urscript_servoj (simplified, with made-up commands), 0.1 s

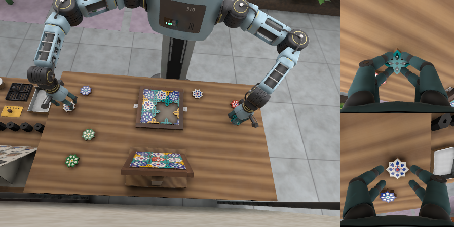R joints 79 62 -88 68 -91 81 -80, 522 -465 51, 0 0 -100, -9 -100 0, 53, tips 19 -35 131, 19 34 131, -19 34 131, -19 -34 131. L joints 70 77 -82 107 -98 81 -29, 431 367 48, 0 0 -100, 50 -86 0, 12, tips 19 14 131, 19 -15 131, -19 -14 131, -19 14 131. Torso joints 680. Base. Camera 867 36 897, -42 0 -91, -17 98 8
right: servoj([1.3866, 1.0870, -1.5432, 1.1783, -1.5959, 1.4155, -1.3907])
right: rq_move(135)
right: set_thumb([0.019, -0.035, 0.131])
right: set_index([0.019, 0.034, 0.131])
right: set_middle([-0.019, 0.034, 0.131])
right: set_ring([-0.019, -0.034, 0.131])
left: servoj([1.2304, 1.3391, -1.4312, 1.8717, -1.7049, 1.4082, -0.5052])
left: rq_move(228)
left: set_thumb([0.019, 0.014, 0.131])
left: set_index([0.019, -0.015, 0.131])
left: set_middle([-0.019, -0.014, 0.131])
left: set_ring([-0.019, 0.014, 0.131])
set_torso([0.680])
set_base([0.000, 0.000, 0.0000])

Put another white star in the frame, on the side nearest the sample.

right: servoj([1.3862, 1.0857, -1.5431, 1.1759, -1.5954, 1.4152, -1.3920])
right: set_thumb([0.019, -0.034, 0.131])
right: set_index([0.019, 0.035, 0.131])
right: set_middle([-0.019, 0.035, 0.131])
right: set_ring([-0.019, -0.035, 0.131])
left: servoj([1.2487, 1.2039, -1.4140, 1.9393, -1.7319, 1.4760, -0.3791])
left: rq_move(255)
left: set_thumb([0.019, 0.002, 0.127])
left: set_index([0.019, 0.003, 0.124])
left: set_middle([-0.019, 0.001, 0.125])
left: set_ring([-0.019, -0.002, 0.124])
set_base([0.000, 0.000, 0.0004])
